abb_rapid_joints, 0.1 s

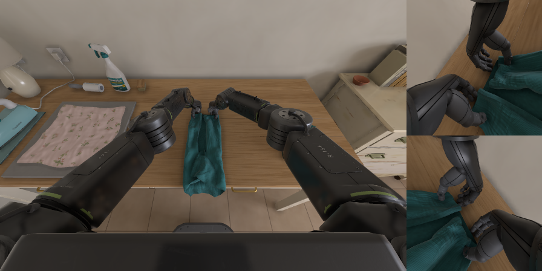R joints 71 8 -95 38 75 -38 15, 683 -58 814, -6 -3 -100, 92 38 -7, 30, tips 12 18 104, 17 62 106, 3 60 105, -11 59 102, -23 61 92. L joints 69 -11 -73 2 84 -38 -25, 691 38 813, -5 3 -100, -87 49 5, 32, tips 13 -15 105, 18 -61 105, 3 -59 105, -10 -60 102, -23 -61 92. Torso joints 743. Base. Head 0 54. Camera 126 0 1403, 58 0 -81, 0 -100 0
T_ROB_R: MoveAbsJ [70.7,7.5,-95.2,37.6,75.1,-37.7,15.4], vmax, fine, tool0;
T_ROB_R: g_MoveTo 30.3;
T_ROB_R: Set_thumb [12.4,17.9,104.2];
T_ROB_R: Set_index [17.5,61.9,105.8];
T_ROB_R: Set_middle [3.1,59.7,105.1];
T_ROB_R: Set_ring [-10.6,59.4,102.3];
T_ROB_R: Set_little [-23.5,60.6,91.8];
T_ROB_L: MoveAbsJ [69.1,-10.6,-73.4,1.7,83.6,-38.1,-25.5], vmax, fine, tool0;
T_ROB_L: g_MoveTo 31.9;
T_ROB_L: Set_thumb [12.6,-15.4,104.7];
T_ROB_L: Set_index [17.7,-60.7,105.3];
T_ROB_L: Set_middle [3.2,-59.2,105.3];
T_ROB_L: Set_ring [-10.2,-59.8,102.3];
T_ROB_L: Set_little [-23.4,-61.3,91.8];
Set_torso [743.3];
Set_base [0.0,0.0,0.0];
Set_head [-0.1,54.4];

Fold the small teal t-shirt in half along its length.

T_ROB_R: MoveAbsJ [70.7,8.1,-95.5,38.6,74.7,-37.9,15.9], vmax, fine, tool0;
T_ROB_R: g_MoveTo 21.2;
T_ROB_R: Set_thumb [12.5,21.9,104.2];
T_ROB_R: Set_index [17.5,55.0,105.3];
T_ROB_R: Set_middle [3.1,54.7,105.0];
T_ROB_R: Set_ring [-10.6,54.4,102.3];
T_ROB_R: Set_little [-23.5,55.6,91.8];
T_ROB_L: MoveAbsJ [68.8,-10.2,-73.7,2.4,83.4,-38.0,-25.0], vmax, fine, tool0;
T_ROB_L: g_MoveTo 22.7;
T_ROB_L: Set_thumb [12.4,-19.4,104.7];
T_ROB_L: Set_index [17.7,-55.6,105.4];
T_ROB_L: Set_middle [3.2,-54.2,105.3];
T_ROB_L: Set_ring [-10.2,-54.8,102.3];
T_ROB_L: Set_little [-23.4,-56.3,91.8];
